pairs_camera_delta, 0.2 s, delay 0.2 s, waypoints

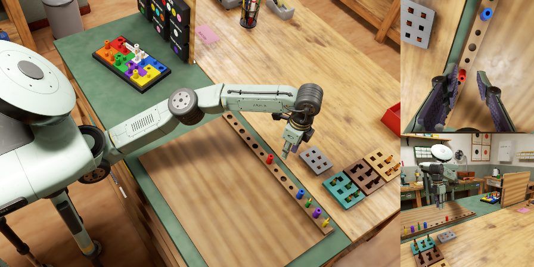R 281 55 1244, -5 59 81, -60 63 -50, 31. Base. Camera 2079, 4 -59 -81

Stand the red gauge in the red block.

position x=+5 y=+5 z=+5 rotation rx=+0.0 ry=+0.5 rz=-0.4 grip=-1 | base forward=+0 left=+0 turn_left=+0.0
